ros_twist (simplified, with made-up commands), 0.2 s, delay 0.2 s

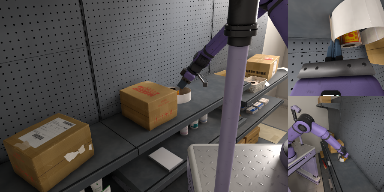R 865 266 62, 14 55 -82, -97 25 0, 0. Camera -276 364 517, 91 9 -41, 8 -100 -6

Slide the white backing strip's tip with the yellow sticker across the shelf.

twist: {linear: {x: 0.096, y: -0.091, z: 0.001}, angular: {x: 0.00, y: 0.00, z: 0.00}}
gripper: {position: 0.000}
